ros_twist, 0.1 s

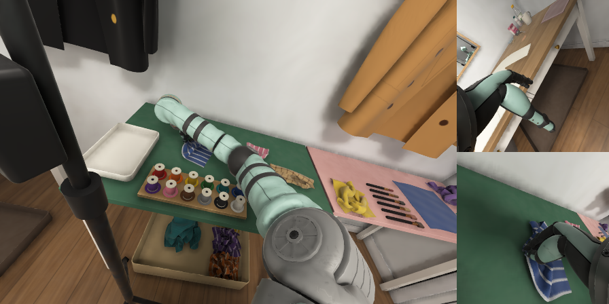R 612 -523 25, 12 -2 -99, -27 -96 -1, 0, tips 9 37 102, 19 42 105, 4 57 103. L 666 220 168, 0 0 -100, -99 -16 0, 81, tips 13 10 103, 18 -89 104, 3 -89 105. Base. Head -55 30. Camera 212 -75 501, 31 -71 -63, -78 -57 26

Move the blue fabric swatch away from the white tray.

right_twist: {linear: {x: -0.018, y: 0.012, z: 0.035}, angular: {x: -0.02, y: -0.35, z: 0.33}}
right_gripper: {position: 0.000}
right_thumb: {thumb_x: 0.000, thumb_y: 0.000, thumb_z: 0.000}
right_index: {index_x: 0.000, index_y: 0.000, index_z: 0.000}
right_middle: {middle_x: 0.001, middle_y: -0.013, middle_z: -0.001}
left_twist: {linear: {x: 0.000, y: 0.000, z: 0.000}, angular: {x: 0.00, y: 0.00, z: 0.00}}
left_gripper: {position: 0.081}
left_thumb: {thumb_x: 0.000, thumb_y: 0.000, thumb_z: 0.000}
left_index: {index_x: 0.000, index_y: 0.000, index_z: 0.000}
left_middle: {middle_x: 0.000, middle_y: 0.000, middle_z: 0.000}
cmd_vel: {linear: {x: 0.000, y: 0.000}, angular: {z: 0.00}}
head: {pan: 0.00, tilt: 0.00}
